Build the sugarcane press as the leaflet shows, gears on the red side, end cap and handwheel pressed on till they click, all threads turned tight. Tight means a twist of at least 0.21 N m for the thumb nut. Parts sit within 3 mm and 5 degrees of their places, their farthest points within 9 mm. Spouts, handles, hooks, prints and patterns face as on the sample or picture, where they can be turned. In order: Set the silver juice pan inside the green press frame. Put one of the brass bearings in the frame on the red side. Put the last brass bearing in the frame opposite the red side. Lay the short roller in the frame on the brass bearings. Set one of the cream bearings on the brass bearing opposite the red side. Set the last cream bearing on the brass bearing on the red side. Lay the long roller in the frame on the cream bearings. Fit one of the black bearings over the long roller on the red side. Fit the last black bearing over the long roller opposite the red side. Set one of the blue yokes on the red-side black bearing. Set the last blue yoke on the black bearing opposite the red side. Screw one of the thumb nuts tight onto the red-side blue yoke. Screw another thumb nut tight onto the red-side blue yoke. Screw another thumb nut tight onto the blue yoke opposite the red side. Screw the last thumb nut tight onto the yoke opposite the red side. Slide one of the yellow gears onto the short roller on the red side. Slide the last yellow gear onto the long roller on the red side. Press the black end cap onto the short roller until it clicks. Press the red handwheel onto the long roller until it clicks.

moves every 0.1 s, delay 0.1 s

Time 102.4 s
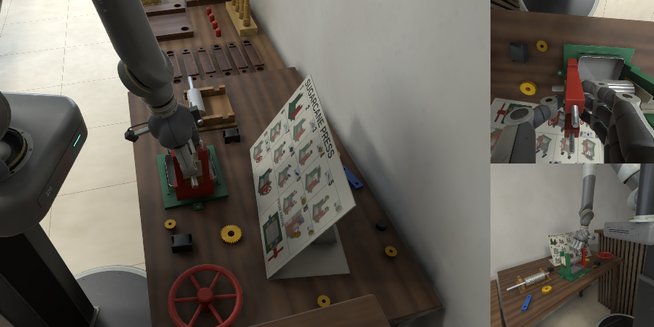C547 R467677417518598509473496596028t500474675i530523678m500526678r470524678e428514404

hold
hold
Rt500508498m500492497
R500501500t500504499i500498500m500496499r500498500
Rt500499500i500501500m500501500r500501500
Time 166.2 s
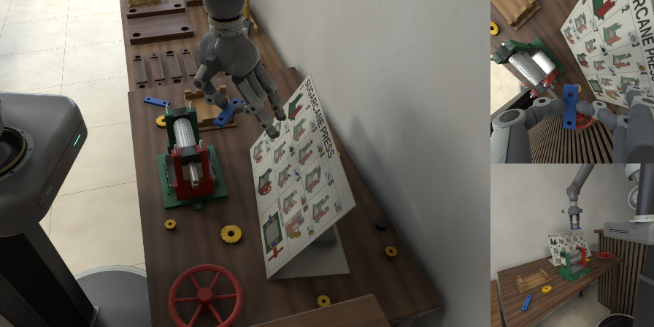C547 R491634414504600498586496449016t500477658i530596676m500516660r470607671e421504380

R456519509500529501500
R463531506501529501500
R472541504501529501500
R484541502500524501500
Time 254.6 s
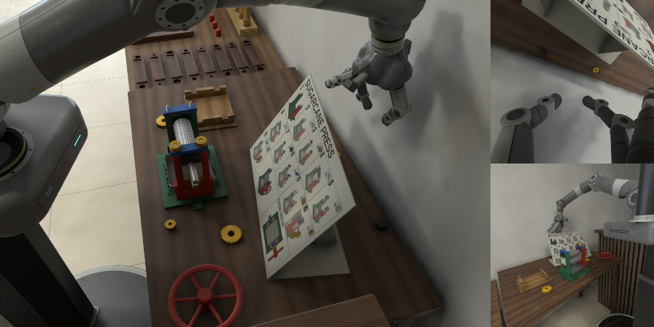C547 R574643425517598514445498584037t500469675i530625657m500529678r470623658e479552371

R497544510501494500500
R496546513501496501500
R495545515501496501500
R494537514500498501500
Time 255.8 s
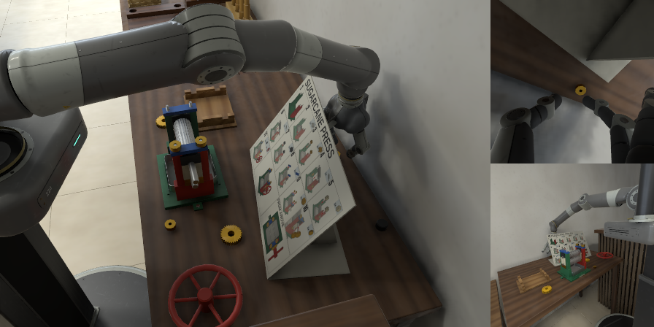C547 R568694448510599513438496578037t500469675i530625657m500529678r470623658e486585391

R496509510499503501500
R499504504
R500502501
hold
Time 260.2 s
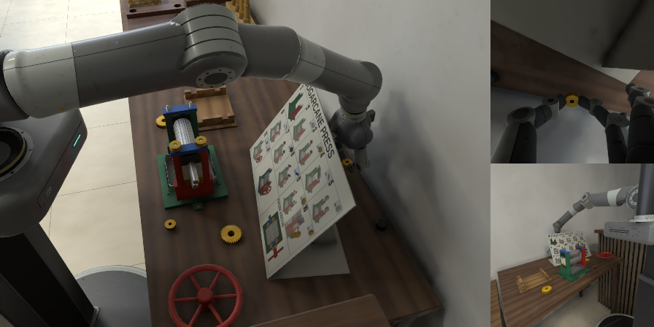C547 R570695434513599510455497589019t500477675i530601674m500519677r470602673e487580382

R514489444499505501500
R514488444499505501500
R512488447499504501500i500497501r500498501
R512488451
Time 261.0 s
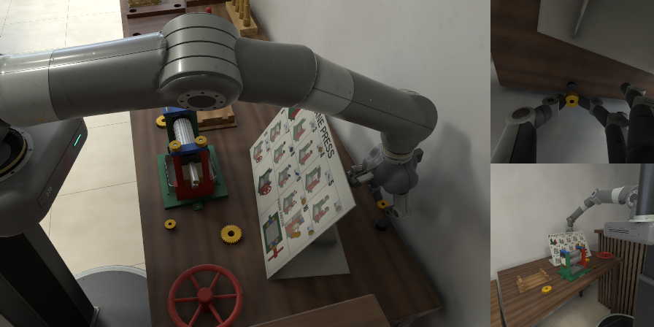C547 R581683389513599508465497594019t500477675i530595676m500519677r470598675e486572359

R501460491500501501500
R495454505e491473499
R490449517499502500500e488467504
R484448526499502501500
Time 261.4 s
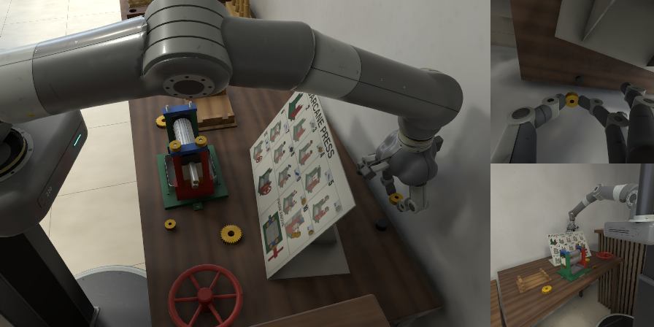C547 R581666385512599508466497594019t500477675i530595676m500519677r470598675e483563355

R478450533500502501500
R472455536500503501500
R464461536500503501500
R457468535500502502500
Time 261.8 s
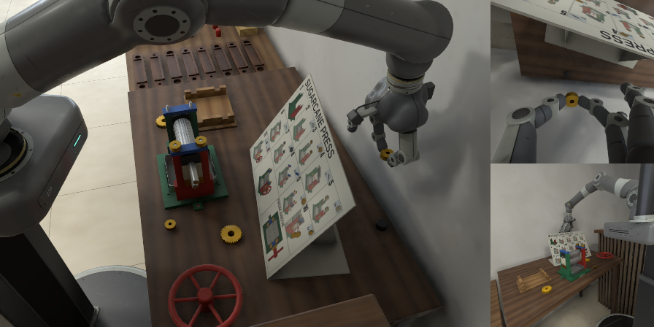C547 R572644398513599507469497595019t500477675i530595676m500519677r470598675e475546360

R450477531500502502500
R445485528500502501500
R441492525500502501500
R439498522
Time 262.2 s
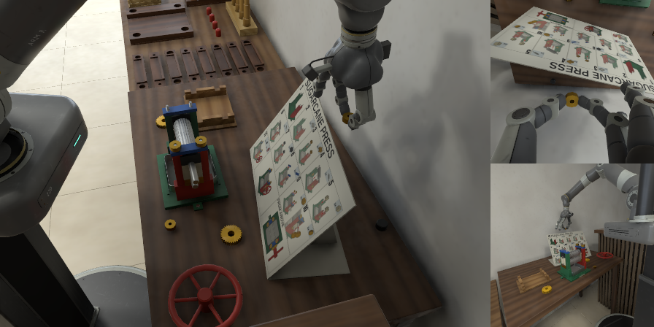C547 R551634412512599506472497596019t500477675i530595676m500519677r470598675e462529363

R439504520
R440507520
R440510520
R441512521
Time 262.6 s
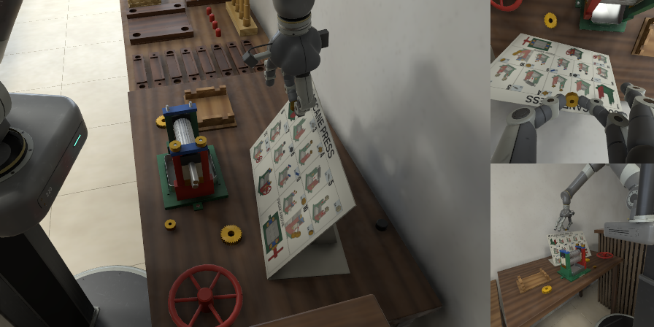C547 R528634420512599506473497596019t500477675i530595676m500519677r470598675e448516366

R442513523
R443514526
R445516529500500501500
R446517531
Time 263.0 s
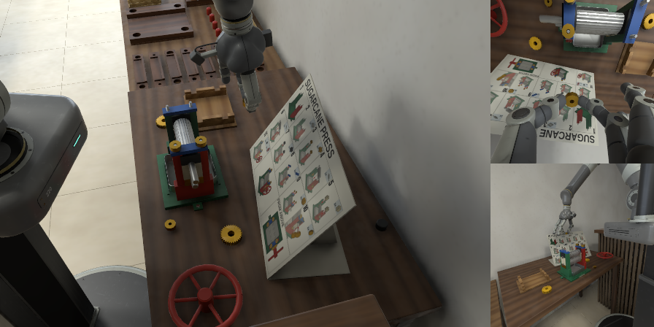C547 R499641432512599506473497596019t500477675i530595676m500519677r470598675e438510372

R448517533
R450518535
R456518532
R467515526
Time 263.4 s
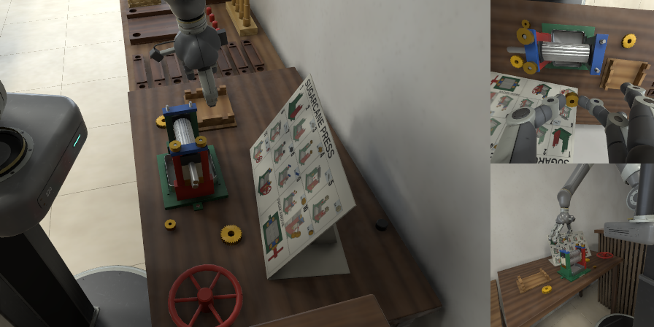C547 R476648446512599506474498596019t500477675i530595676m500519677r470598675e434510382

R478511518
R488508510
R494506505
R498503502
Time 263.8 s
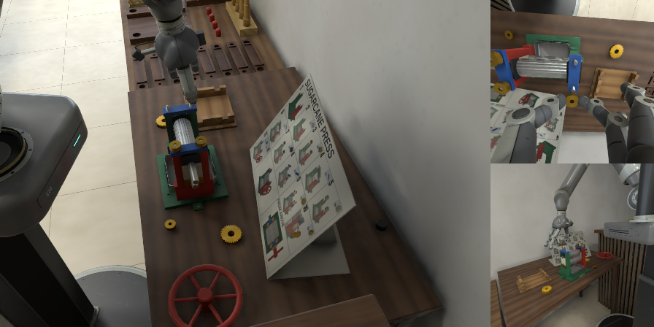C547 R465654455511599506474498596019t500477675i530595676m500519677r470598675e435512389

hold
R500500500
hold
Rm500458476r500499500
hold
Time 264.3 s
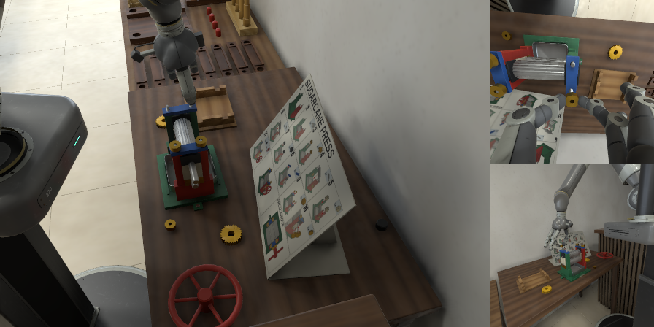C547 R464655456511599506474497596019t500477675i530595676m500519677r470598675e435512390

R500502499
R500508498501500502500r500498501e510504499
R499509498e511505499
R500506499501500501500
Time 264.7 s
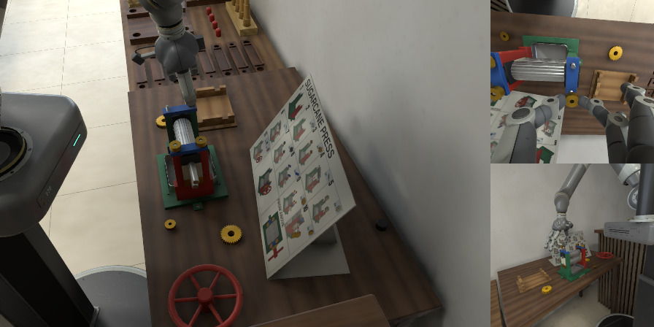C547 R464656456510599506474496596019t500477675i530595676m500519677r470596676e437513390

R500503500
R500503500
R500503500
hold
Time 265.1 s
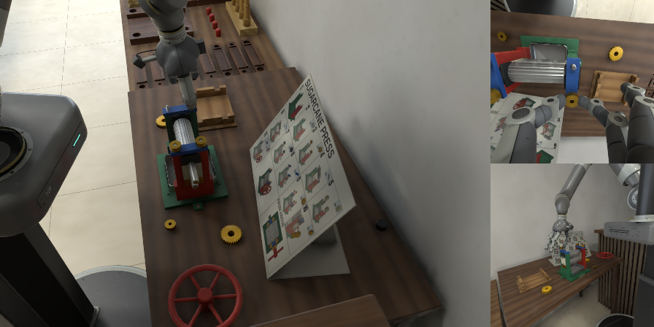C547 R464659455509599507474495596019t500477675i530595676m500519677r470595677e439514390

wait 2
Rt500520492m500467484
R500501500t500507498m500488496
Rt500499500m500501500
R500501500499500501500t500498500m500502500
R501502500496500505500t500497500m500503500
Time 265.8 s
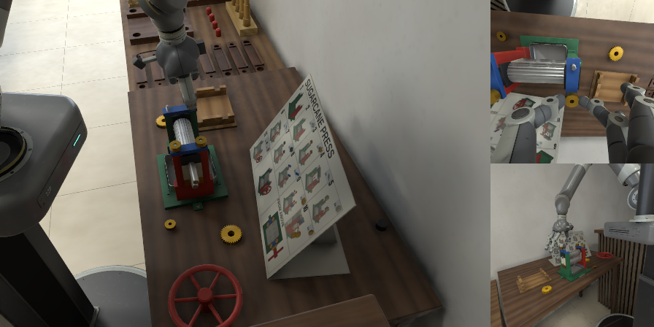C547 R464659455509599507474495596021t500476675i530595676m500521678r470595677e439514390

R501503501493501509500t500497500m500502500
R496502504495501507500m500502500
R488500507498500503500t500500499
R482499510t500501500i500505497m500502500r500506497
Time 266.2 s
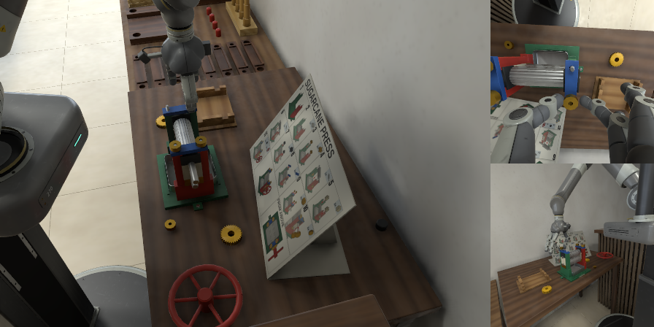C547 R464660456500600500475500597028t500473675i530595676m500524678r470595677e445518391

R482499509
R497500487i500505498r500505498
R511500466t500505499
R514499476t500502500i500508496r500507496
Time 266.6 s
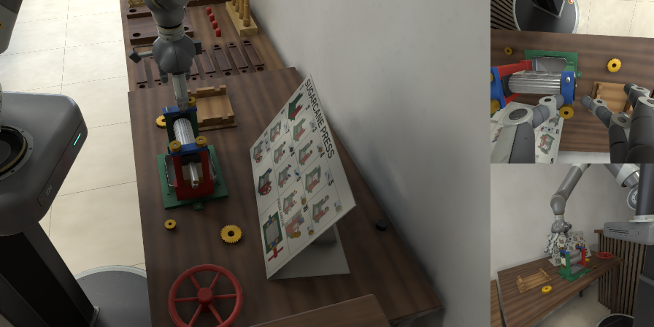C547 R459660456500600500474500597030t500472676i530599674m500525678r470600674e443517392

R512499501t500499500i500515491m500501500r500514491
R516501513i500515491m500497499r500514491
R522500509r500510493
R522500497m500495499
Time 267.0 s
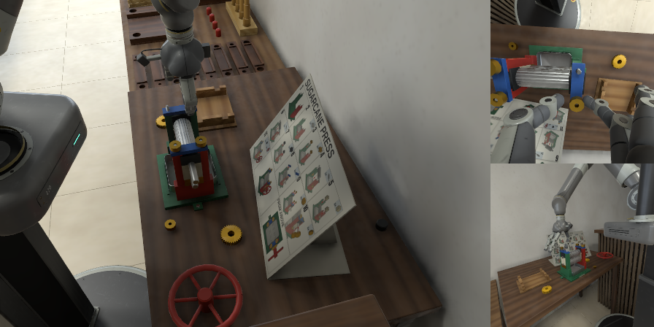C547 R465660454499600500474500596034t500473675i530615665m500530679r470613666e445517389

R517500495i500501499
R506500516i500502498m500491498
R494500537i500503498m500491497
R489500523m500498499r500503498
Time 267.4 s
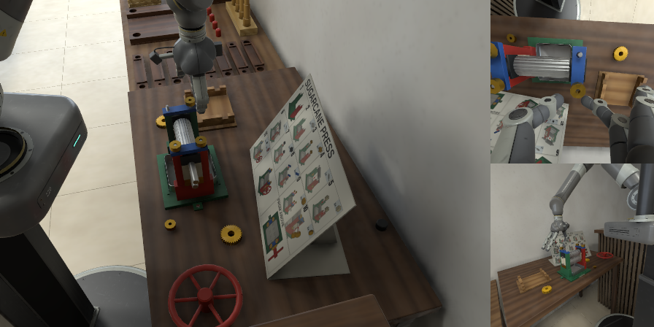C547 R470660457499600500474500597030t500472675i530615665m500525678r470616664e448520390

R488500496i500508493m500502500r500506496
R482499484t500501500i500504496m500503501
R475499489
R475500503
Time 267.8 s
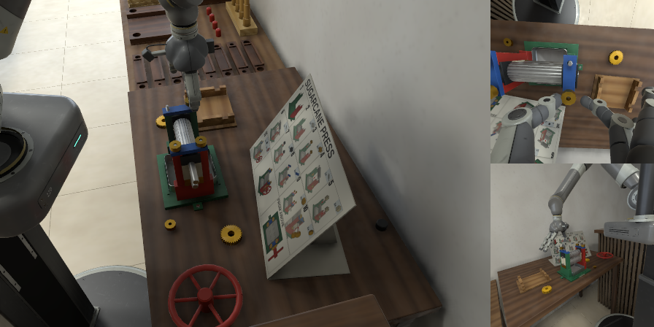C547 R464660457500600500474500597032t500470676i530621660m500526677r470621660e446519393

R481500507
R496500486t500504499
R510500465t500505499
R513500476t500502499i500501500r500501499
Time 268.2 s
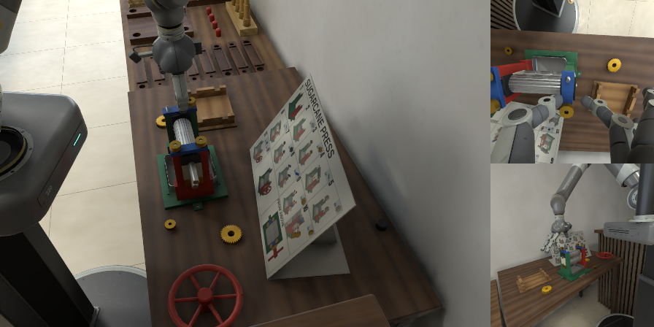C547 R459660456500600500474500597033t500470676i530622659m500526678r470622660e442517392

R512499501i500502499r500502498
R516500512t500499500
R522501509m500497500
R522500498m500495499
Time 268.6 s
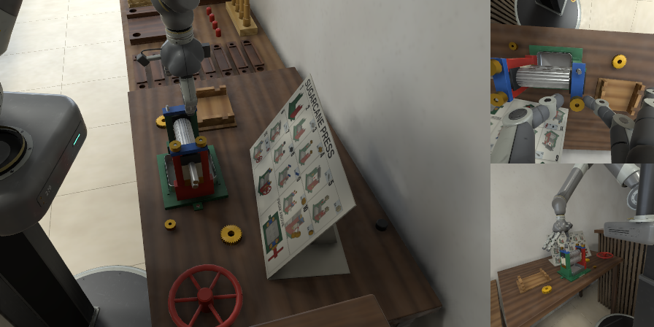C547 R464660453499600500474500596034t500472675i530624658m500530679r470623658e444517389

R517500495
R505500516m500492498
R494500536m500492498
R489500523m500498500
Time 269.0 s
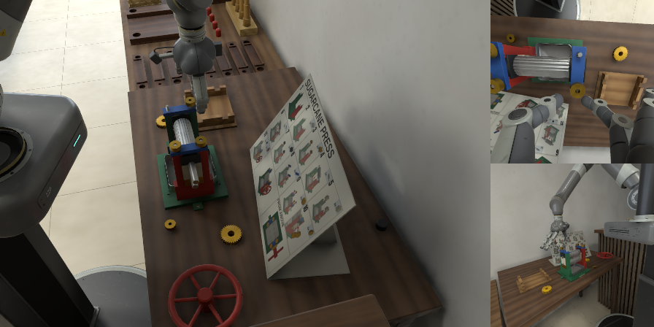C547 R470660455499600500475499597032t500471675i530624658m500527678r470624658e448520390

R488500496i500501499m500501500
R483499484m500502501r500501499
R476500489
R475500503t500502500
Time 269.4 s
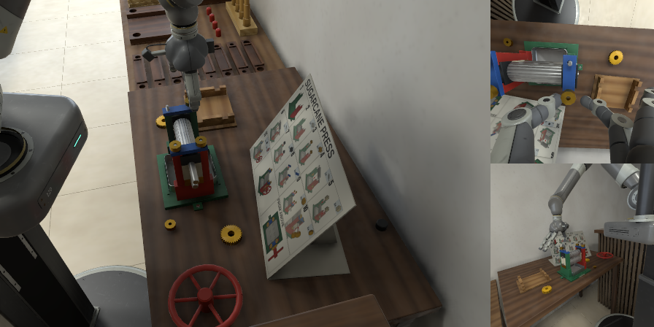C547 R465660457500600500474500597033t500469676i530623658m500526678r470624657e446519393

R480500507t500503500i500502498
R496500486t500505500
R510500465t500506499
R513499476t500502500
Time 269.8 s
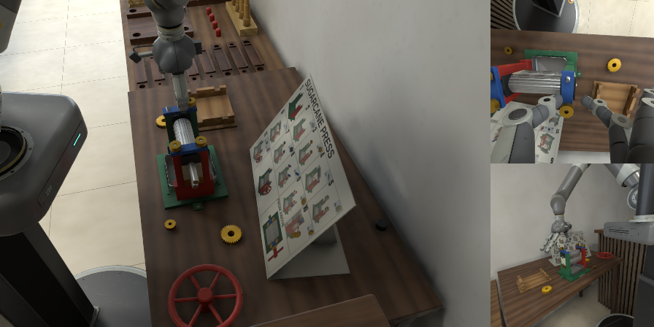C547 R459660454500600500474500597032t500471676i530623659m500526678r470625657e442517393

R511499501i500503497
R516501512t500499500m500497499
R521501510
R515500502m500496499
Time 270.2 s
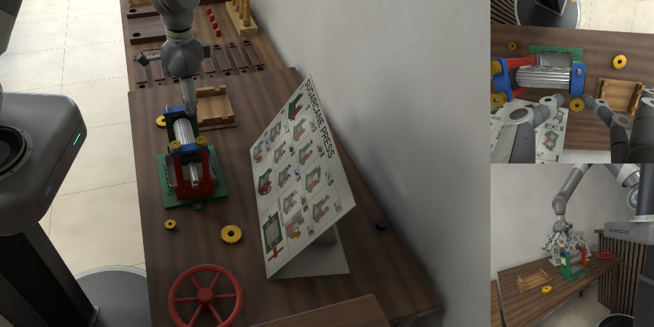C547 R465660453499600500474500597035t500472676i530622659m500530679r470625657e444517390

Rm500494498
Rm500493498
R500500500m500492498
R502499498m500492498
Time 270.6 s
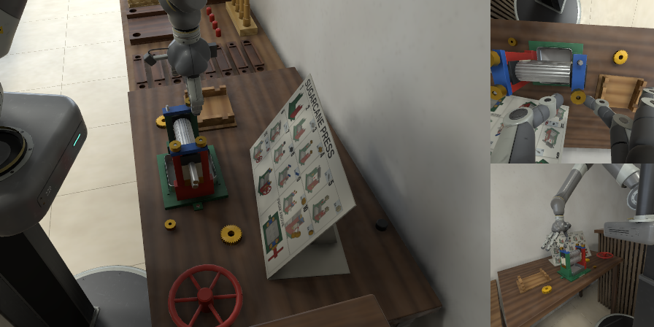C547 R468660454499600500474500597035t500471676i530622659m500530679r470625657e446518390

R508499494m500492498
R512500495m500491498
R505500515m500490497
R494500535m500491497
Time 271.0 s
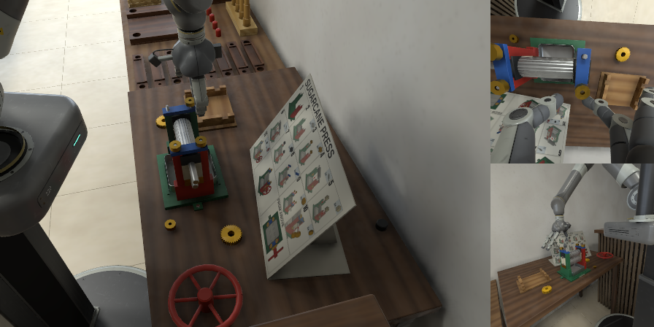C547 R471660453500600500475500597031t500471676i530622659m500526678r470625657e447519389

R488500523m500499500
R488500496m500504502
R483499484m500505502
R475500489m500504501
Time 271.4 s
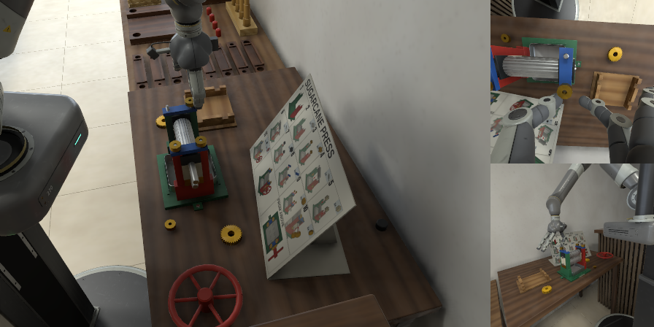C547 R468660460500600500474500597029t500470676i530622659m500522677r470625657e447520394

R475500503t500502499
R480500507t500503499
R496500486t500505499
R510500465t500506499
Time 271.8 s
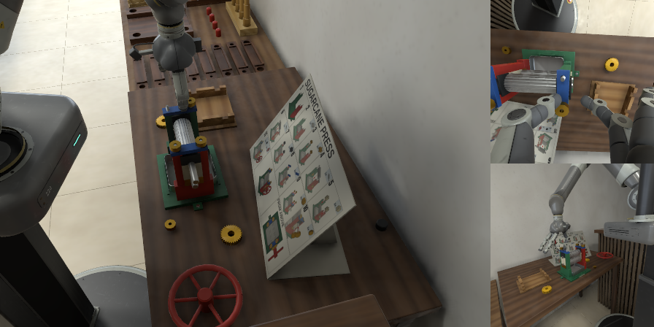C547 R458660458500600500474500597034t500469676i530622659m500526678r470625657e443518394

R514500476t500502499
R512499501
R516500512t500499500
R522501509m500496499
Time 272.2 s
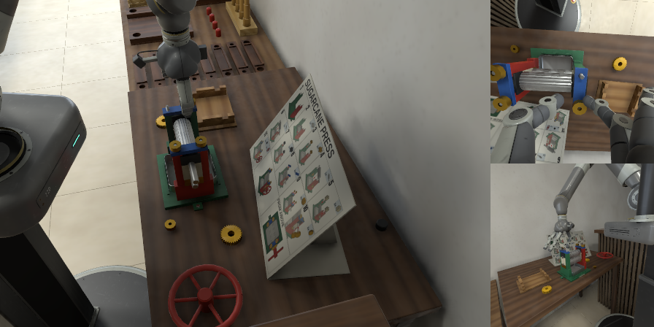C547 R463660452499600500474500597034t500472675i530622659m500530679r470625657e443516389

R522500498m500495499
R517500495m500494499
R505500516m500492498
R494500536m500492498e506511520
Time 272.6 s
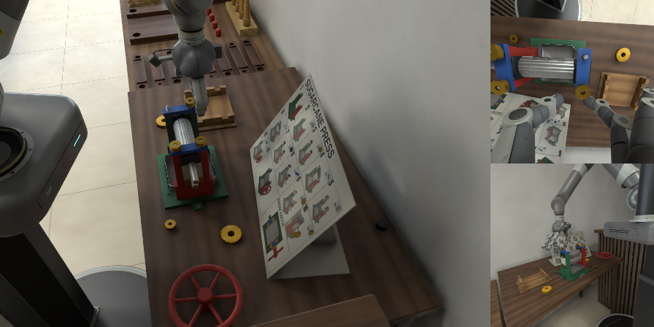C547 R471660453499600500474500597034t500472676i530622659m500529679r470625657e447519389

R489500523m500498499e501505512
R488500496m500502500
R482499485m500503501
R476499489
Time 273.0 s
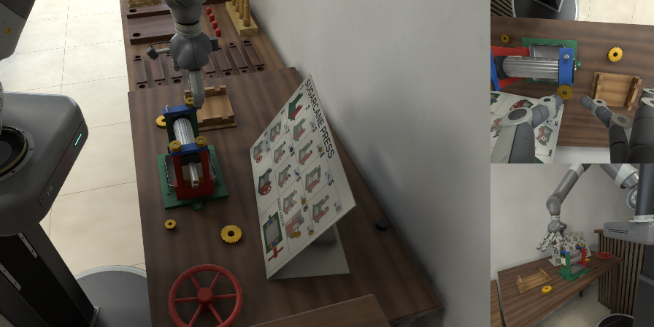C547 R468660460500600500474500597031t500471676i530622659m500524677r470625657e447520393

R475500503
R480500507
R496500486t500505499
R510500465
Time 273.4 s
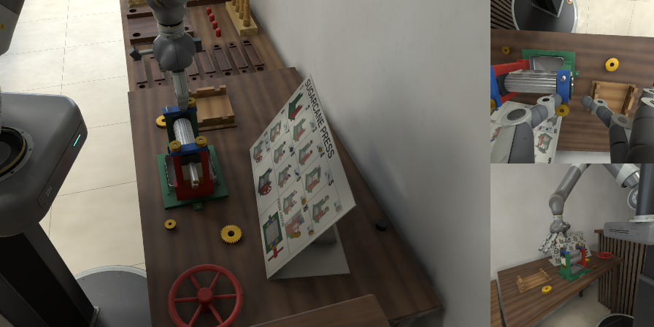C547 R458660458500600500474500597035t500469676i530622659m500527678r470625657e443518394

R514500476
R512499501t500501500
R516500512t500499500m500497499
R522500509t500499500m500496499
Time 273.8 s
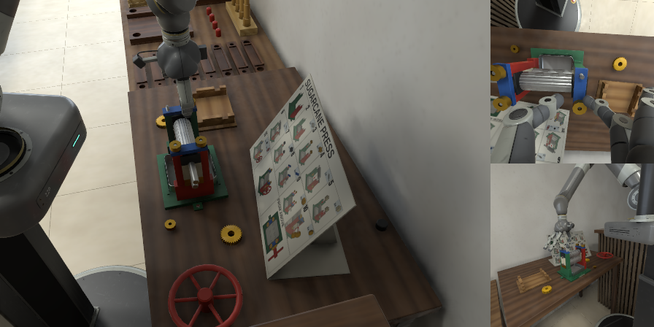C547 R463660452499600500474500596034t500472676i530622659m500530679r470625657e443516389

R522500498m500495499
R517500495m500493498
R505500516m500492498
R494500537m500492498
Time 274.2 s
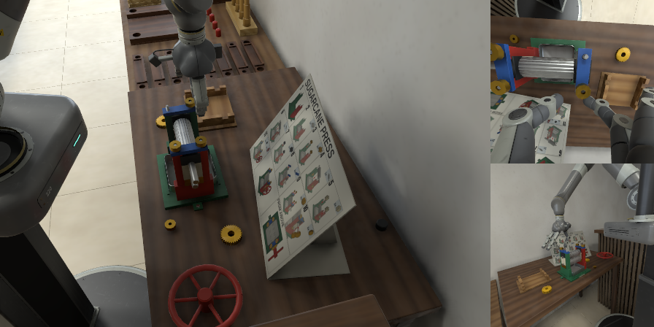C547 R471660453499600500475500597034t500471676i530622659m500528678r470625657e447519389

R489500523m500498500
R488500496m500502501
R482499484
R476500489
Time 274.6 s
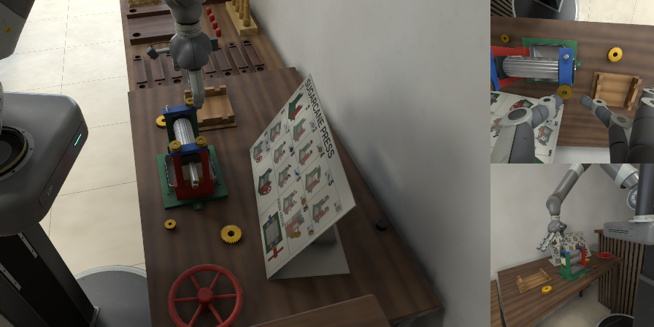C547 R467660459500600500474500597032t500470676i530622659m500525678r470625657e447520393

R475500503t500502500
R480500507t500503500
R496500486t500505499
R510500465t500506499
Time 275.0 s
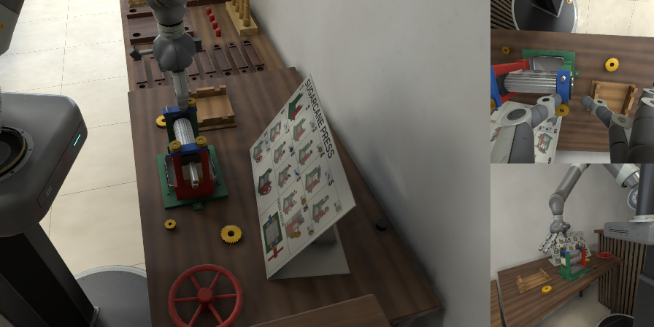C547 R458660458500600500474500597034t500469676i530622659m500526678r470625657e443518394

R514500476t500502500
R512499501
R516500512t500499500m500497499
R521500510
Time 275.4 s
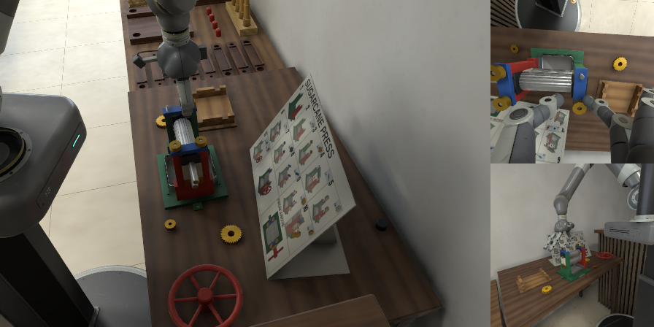C547 R463660452499600500474500596034t500472676i530622659m500529679r470625657e443516389

R515500502m500495499
Rm500494498
Rm500493498
Rm500492498
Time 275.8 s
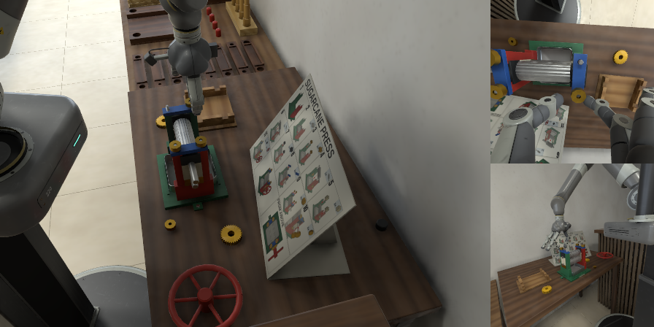C547 R468660454499600500474500597035t500472676i530622659m500530679r470625657e446518390

R502500498
R507500494m500492498
R511500495m500491498
R505500515
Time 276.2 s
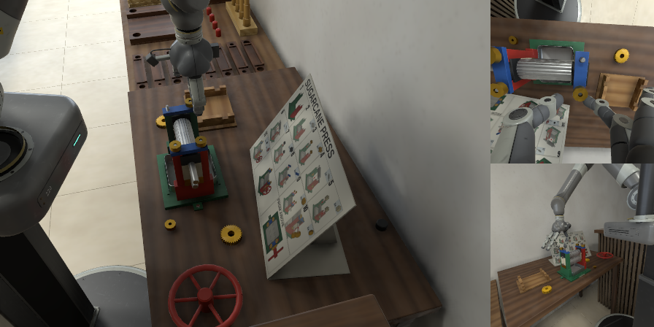C547 R470660453500600500474500597035t500471676i530622659m500530679r470625657e446519389

R494500535m500492498
R489500523m500499500
R488500496m500504501
R483499484m500505501
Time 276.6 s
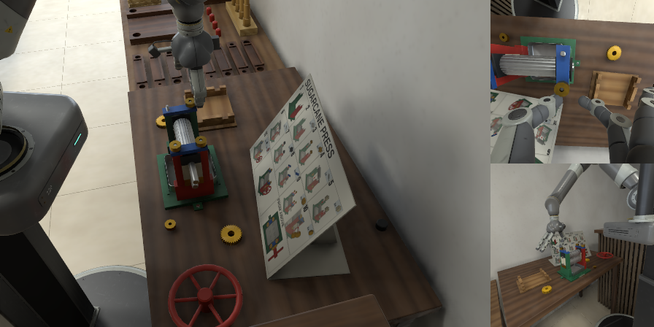C547 R469660462500600499474500597028t500470676i530622659m500521677r470625657e448521394

R475499489m500504501
R475500503
R481500507t500503499
R496500486t500505499
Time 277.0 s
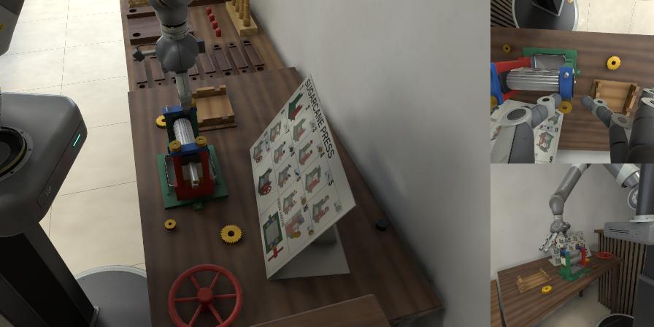C547 R459660458500600500474500597035t500468677i530622659m500526678r470625657e443518393

R510500465
R513500476
R512500502t500501500
R516501512t500499500
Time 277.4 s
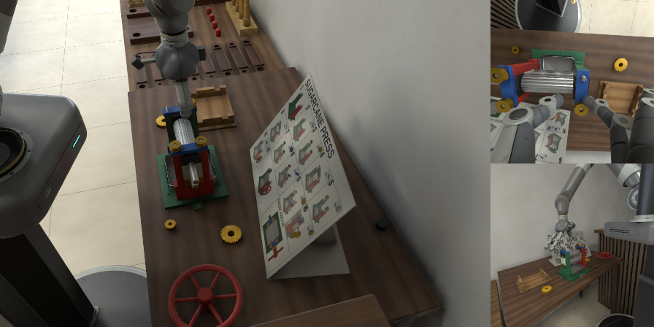C547 R462660450499600501474499597034t500472676i530622659m500529679r470625657e442516389

R522500509m500496499
R522499498m500495499
R517500495
R505500516m500492498
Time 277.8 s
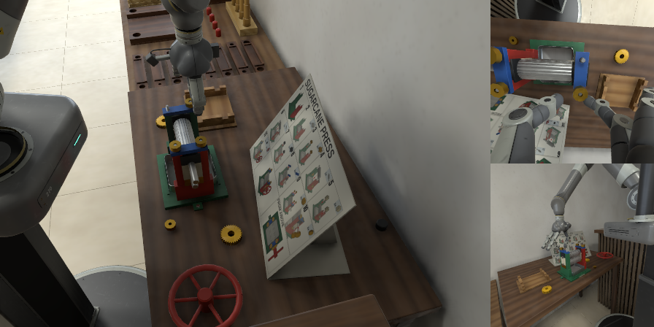C547 R470660453499600500474500597036t500471676i530622659m500531679r470625657e446518389

R494500536m500492498
R489500523m500498500
R488500496m500502501
R483499484t500501500
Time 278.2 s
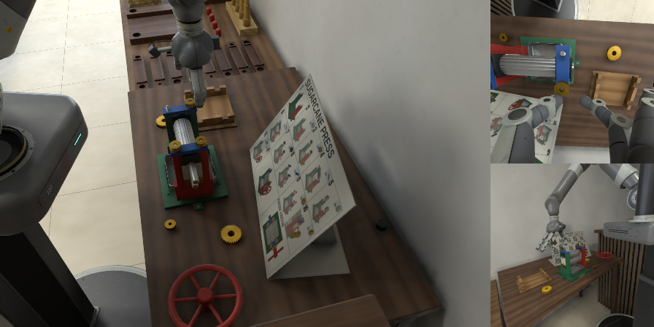C547 R469660462500600499474500597030t500470676i530622659m500524677r470625657e447521394

R476499489
R475500503t500502500m500501500e493496501
R480501507t500503499
R496500486t500505499
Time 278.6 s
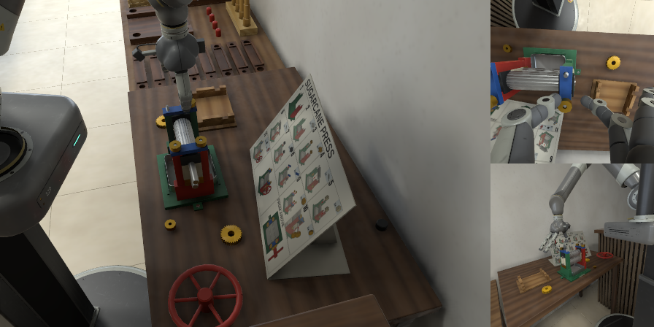C547 R459660458500600500474500597035t500468677i530622659m500526678r470625657e444518393

R510499465t500506499
R513500476t500502500
R512500501
R516501513t500499500
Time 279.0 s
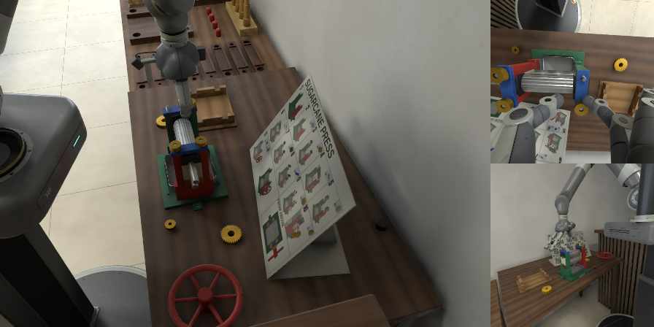C547 R461660450499600500474499597033t500472676i530623659m500529679r470625657e443516388

R523500509m500497499
R522500497m500496499
R517500495m500494499
R504500517m500492498
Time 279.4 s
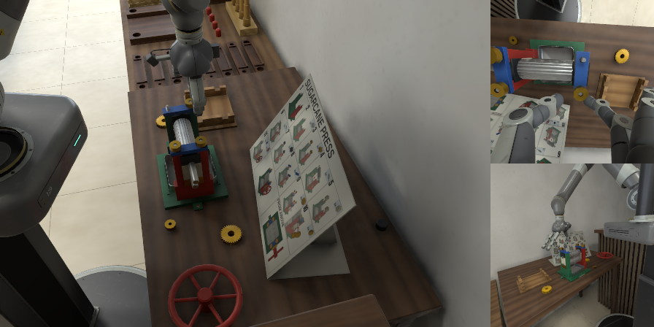C547 R470660452499600500474500597036t500472676i530623659m500531679r470625657e447519389

R494500537m500492498
R489500523m500498499
R488500495m500502501
R483499484
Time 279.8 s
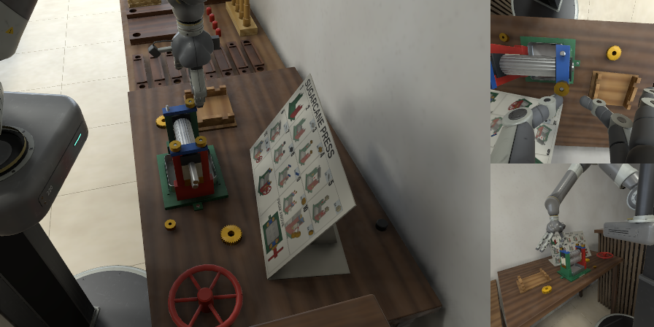C547 R469660462500600499474500597030t500471676i530623659m500524677r470625657e448521394

R476499489
R474500503m500501500
R480500507t500503499
R496500487
